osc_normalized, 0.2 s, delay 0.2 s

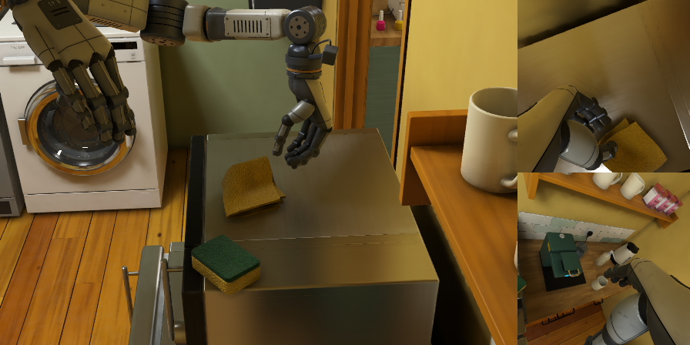R 436 43 327, 0 0 -100, 100 0 0, 96, tips 15 -12 123, 21 106 124, 4 106 125, -13 107 122, -28 104 102. L 393 446 77, -19 -66 -73, -45 -60 66, 23, tips 15 -28 124, 21 -66 126, 4 -65 126, -13 -65 122, -28 -68 109. Camera 1088 -380 700, -58 63 -52, 74 67 -2

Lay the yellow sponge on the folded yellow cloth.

[0.000, 0.000, 0.000, 0.000, 0.000, 0.000, -1.00, 0.000, 0.000, 0.000, 0.000, 0.000, 0.000, 0.000, 0.000, 0.000, 0.000, 0.000, 0.000, 0.000, 0.000, 0.000, 0.000, 0.000, 0.000, 0.008, 0.000, 0.003, 0.52, 0.000, 0.000, 0.000, 0.000, 0.000, 0.000, 0.000, 0.000, 0.000, 0.000, 0.000, 0.000, 0.000, 0.000, 0.000]
